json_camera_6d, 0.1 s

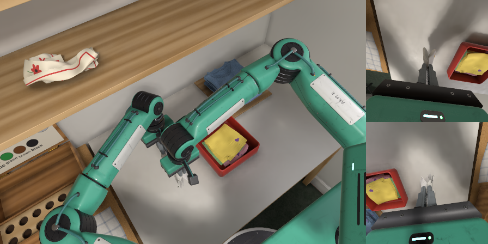R -5 162 831, 4 55 84, -82 50 -29, 4. L -67 95 878, 17 69 70, 82 -50 29, 4. Base. Camera 938, -7 -58 -81
{"right": {"position": [-0.005, 0.162, 0.831], "rotation": [0.571, 0.676, -0.466, -0.820, 0.495, -0.286], "gripper": 0.004}, "left": {"position": [-0.067, 0.095, 0.878], "rotation": [-0.551, -0.523, 0.651, 0.817, -0.496, 0.293], "gripper": 0.004}, "base": [0.000, 0.000, 0.000]}

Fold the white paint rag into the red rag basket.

{"right": {"position": [-0.005, 0.162, 0.831], "rotation": [0.571, 0.676, -0.466, -0.820, 0.496, -0.286], "gripper": 0.000}, "left": {"position": [-0.067, 0.095, 0.878], "rotation": [-0.551, -0.523, 0.651, 0.817, -0.496, 0.293], "gripper": 0.000}, "base": [0.000, 0.000, 0.000]}
